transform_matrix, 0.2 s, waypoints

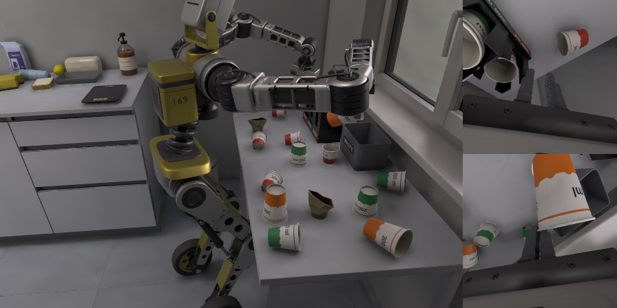R 463 -260 966, 13 1 -99, 73 67 10, 4. L 551 182 887, 9 25 -96, -44 88 19, 20. Base. Camera -296 -1024 1431, 33 79 -51, 92 -40 -4
right matrix: -0.665 0.734 0.135 0.463 0.742 0.671 0.006 -0.260 -0.086 0.104 -0.991 0.966; gripper: 0.004
left matrix: -0.896 -0.436 0.085 0.551 -0.405 0.880 0.250 0.182 -0.184 0.190 -0.964 0.887; gripper: 0.020
base: 0.000 0.000 0.000

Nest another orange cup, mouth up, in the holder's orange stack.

right matrix: -0.700 0.614 0.364 0.484 0.630 0.772 -0.091 -0.203 -0.337 0.165 -0.927 0.993; gripper: 0.000
left matrix: -0.984 -0.167 0.056 0.542 -0.138 0.928 0.347 0.195 -0.110 0.334 -0.936 0.883
